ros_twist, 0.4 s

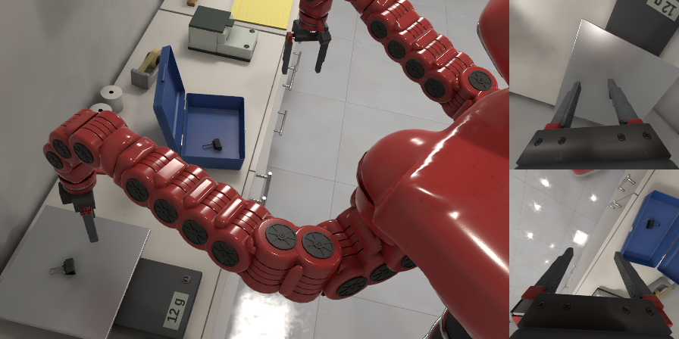R 698 -133 225, 0 0 -100, 38 93 0, 80. L 555 514 131, -4 -5 -100, -96 29 3, 52. Camera -160 711 1119, 51 -44 -74, -55 -83 11

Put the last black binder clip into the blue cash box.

right_twist: {linear: {x: -0.001, y: 0.001, z: 0.000}, angular: {x: 0.00, y: 0.00, z: 0.00}}
right_gripper: {position: 0.080}
left_twist: {linear: {x: -0.066, y: 0.126, z: -0.035}, angular: {x: 0.08, y: -0.05, z: 0.00}}
left_gripper: {position: 0.052}
